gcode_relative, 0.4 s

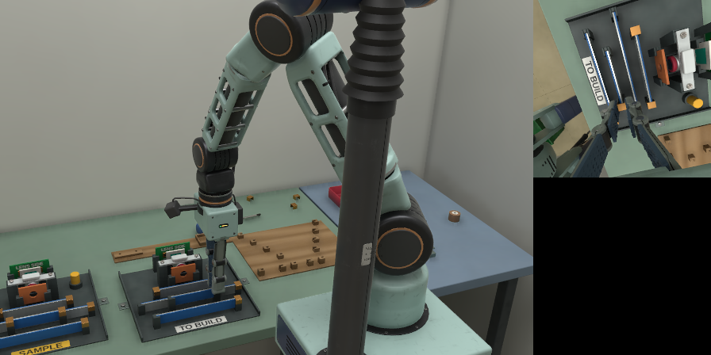R 329 194 66, 0 0 -100, 100 0 0, 14. Base. Camera -694 529 803, 83 -36 -43, -38 -92 3

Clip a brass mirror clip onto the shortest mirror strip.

G91 G1 X-0.4 Y-0.1 Z-5.3 A0.0 B0.0 C0.0 S0.0
